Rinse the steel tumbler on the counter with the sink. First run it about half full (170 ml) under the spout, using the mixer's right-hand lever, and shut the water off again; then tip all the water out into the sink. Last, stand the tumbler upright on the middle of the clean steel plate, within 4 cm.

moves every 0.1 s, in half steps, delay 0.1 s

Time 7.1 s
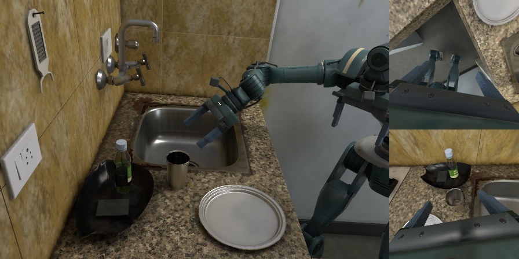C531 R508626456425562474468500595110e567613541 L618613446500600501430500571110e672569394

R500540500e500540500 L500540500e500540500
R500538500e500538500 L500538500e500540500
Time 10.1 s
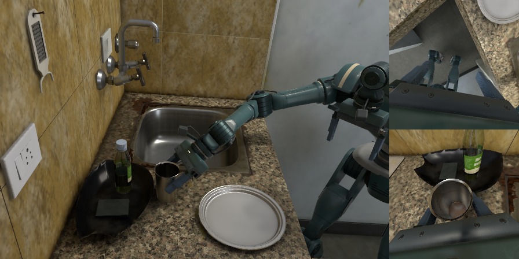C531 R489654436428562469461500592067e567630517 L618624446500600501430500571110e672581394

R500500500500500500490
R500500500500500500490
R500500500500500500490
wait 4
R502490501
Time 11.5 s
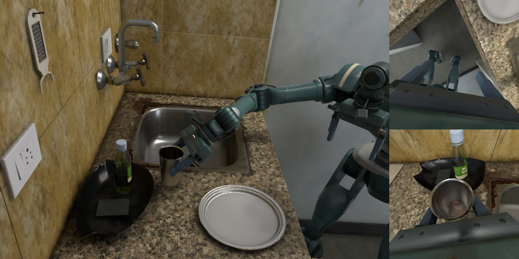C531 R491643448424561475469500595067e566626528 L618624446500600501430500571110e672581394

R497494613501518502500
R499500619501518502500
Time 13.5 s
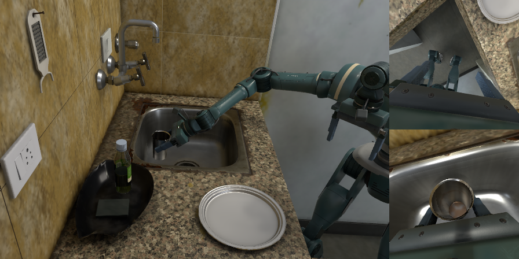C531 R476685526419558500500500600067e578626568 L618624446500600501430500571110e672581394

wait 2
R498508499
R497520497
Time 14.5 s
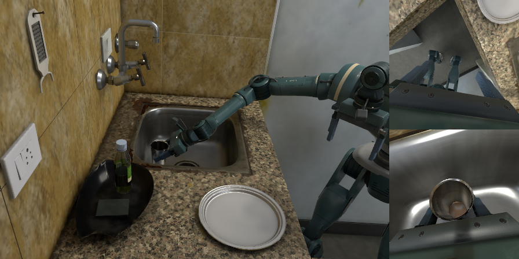C531 R474697525418558500500500600067e576633562 L618624446500600501430500571110e672581394

hold
hold
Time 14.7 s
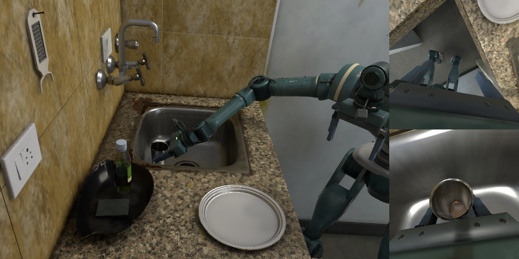C531 R474697525418558500500500600067e576633562 L618624446500600501430500571110e672581394

R500504500500500500530
hold
R500502500
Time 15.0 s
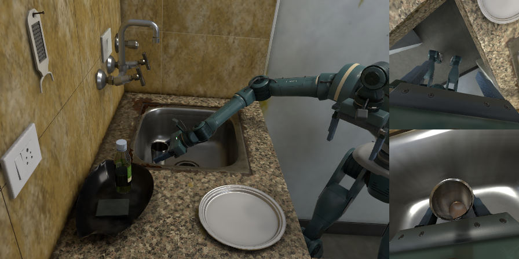C531 R474697525418558500500500600068e576633562 L618624446500600501430500571110e672581394

hold
hold
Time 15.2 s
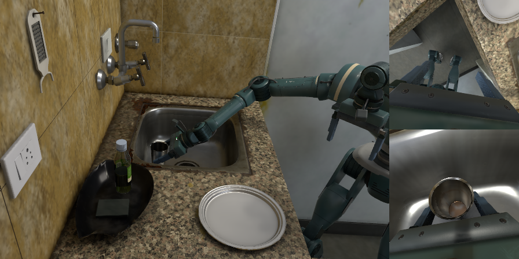C531 R474697525418558500500500600091e576634562 L618624446500600501430500571110e672581394

hold
hold
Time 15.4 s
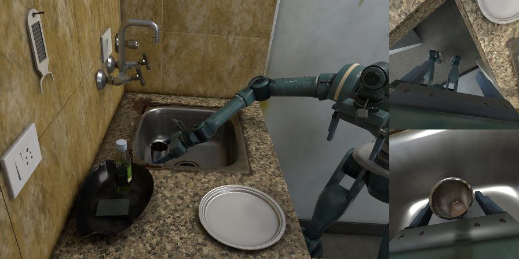C531 R474697525418558500500500600097e576634562 L618624446500600501430500571110e672581394

hold
R504492501
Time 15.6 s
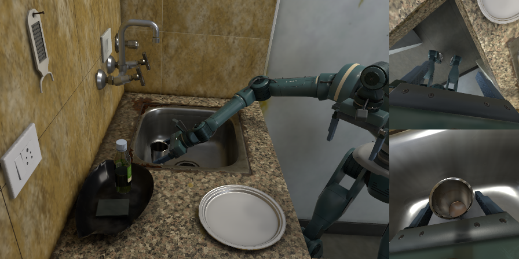C531 R474697525418558500500500600097e576634562 L618624446500600501430500571110e672581394

R512482499
R527464499
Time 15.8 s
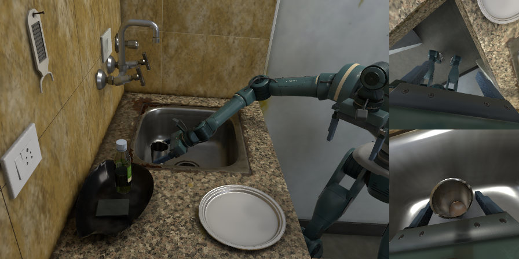C531 R476696525418558500500500600097e577632564 L618624446500600501430500571110e672581394

R541442499
R546424501
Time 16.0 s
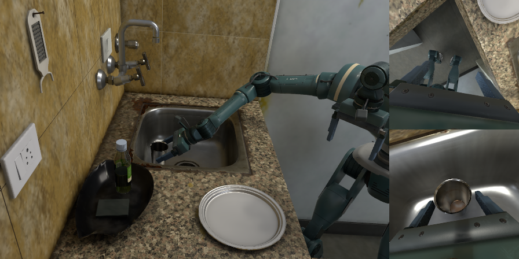C531 R480690525418558500500500600097e578628568 L618624446500600501430500571110e672581394

R539414506501500502500
R520404513500500506500
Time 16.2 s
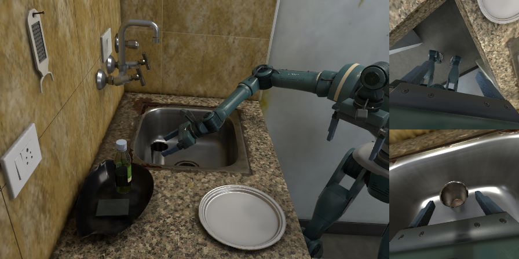C531 R484681525418557500500500600097e580622573 L618624446500600501430500571110e672581394

R502394520500500508500
R488388524499500513460
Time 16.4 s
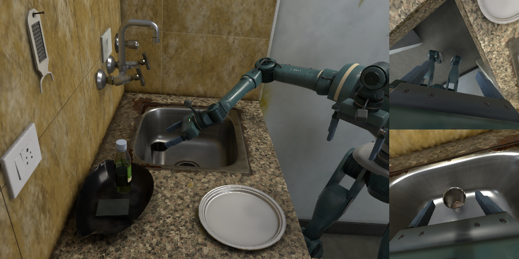C531 R485670527416555500500500600097e583616577 L618624446500600501430500571110e672581394

R482388526499500513460
R479386529499500513460
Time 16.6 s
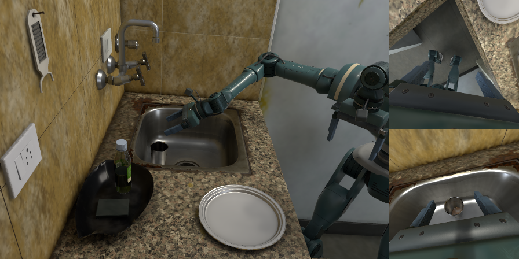C531 R484658530414550500500500600083e585612579 L618624446500600501430500571110e672581394

R479386529499500513460
R479384529500500515467
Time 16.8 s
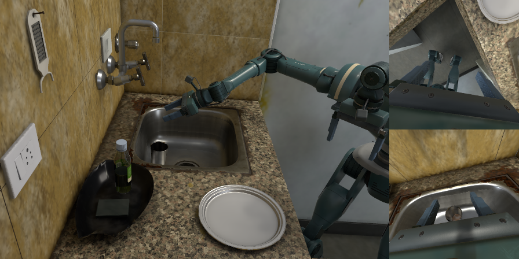C531 R481646533412547500500500600065e587609581 L618624446500600501430500571110e672581394

R479388529500500515500
R479386529502500514500
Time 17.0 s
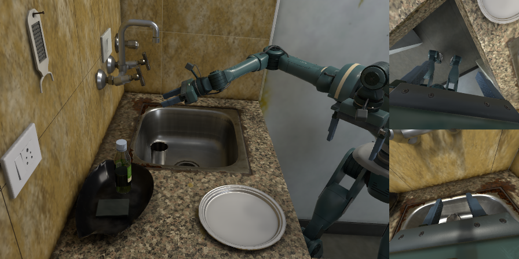C531 R479634536409542500500500600047e588607583 L618624446500600501430500571110e672581394

R479386529499500513500
R481388528499500513500
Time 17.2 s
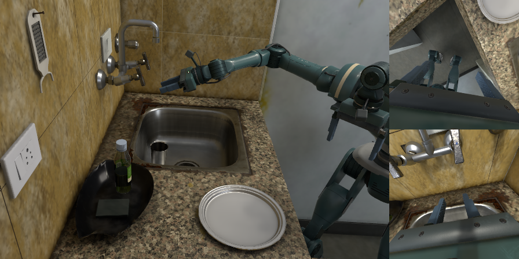C531 R477622540407538500500500600041e589606583 L618624446500600501430500571110e672581394

R481392528499500513500
R483410521501500512500
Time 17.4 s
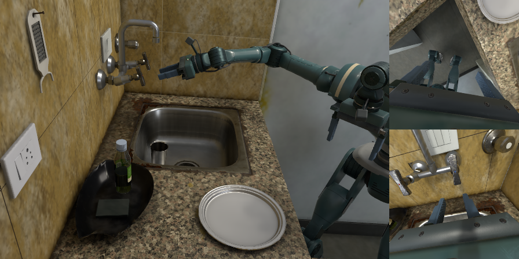C531 R476611543406534500500500600041e589605583 L618624446500600501430500571110e672581394

R490438515500500508500
R494464508
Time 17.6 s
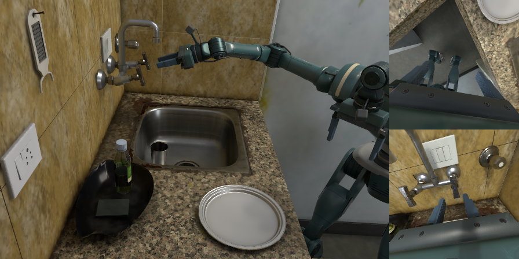C531 R474604544405531500500500600041e588606583 L618624446500600501430500571110e672581394

hold
R498498501
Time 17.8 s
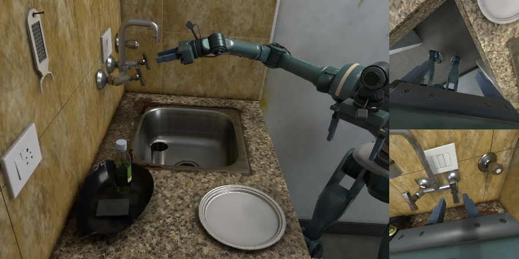C531 R474602545405530500500500600041e588606582 L618624446500600501430500571110e672581394

hold
hold
R494502500
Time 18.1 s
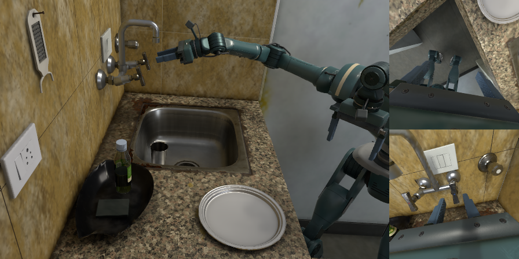C531 R474602545405530500500500600041e588607582 L618624446500600501430500571110e672581394

R487506499
R475512501
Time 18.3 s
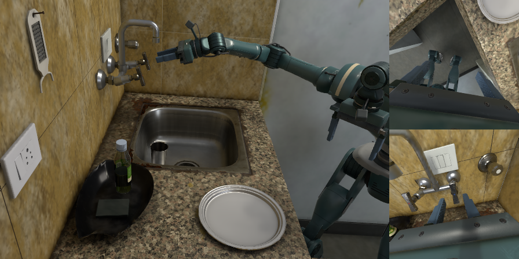C531 R473602545405530500500500600041e587607581 L618624446500600501430500571110e672581394

R465514502
R456518500
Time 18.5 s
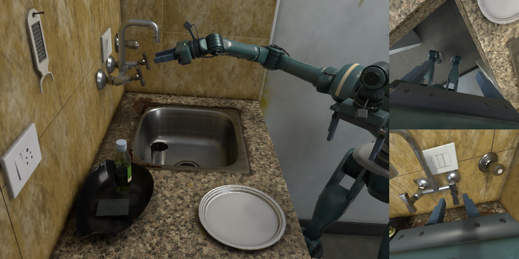C531 R471603545405530500500500600041e586608580 L618624446500600501430500571110e672581394

R458516499
R469512501
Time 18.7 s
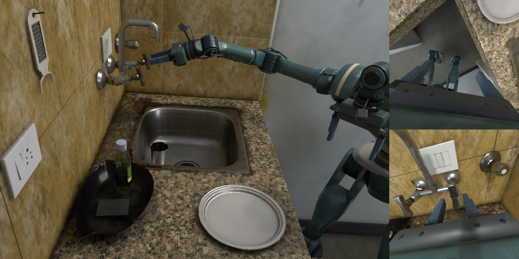C531 R467604545405530500500500600041e583612577 L618624446500600501430500571110e672581394

R482506501
R492502500
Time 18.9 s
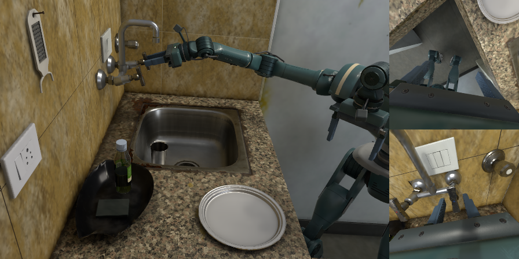C531 R463606545405530500500500600041e580615573 L618624446500600501430500571110e672581394

hold
hold
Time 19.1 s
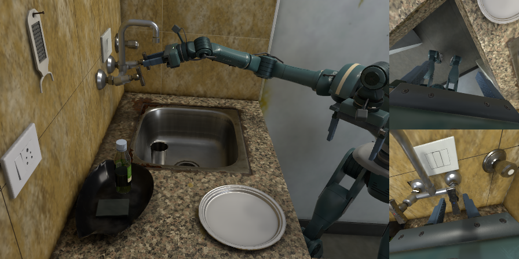C531 R462606545405530500500500600041e580615573 L618624446500600501430500571110e672581394

R500500500501500502460
hold
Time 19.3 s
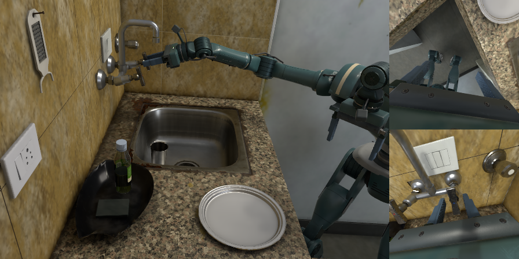C531 R462606545405530500500500600040e580615573 L618624446500600501430500571110e672581394

hold
hold
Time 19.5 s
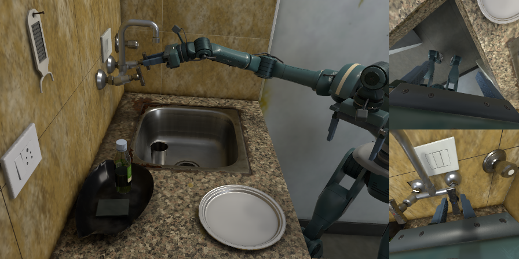C531 R462606545404529500500500600023e580615573 L618624446500600501430500571110e672581394

hold
hold
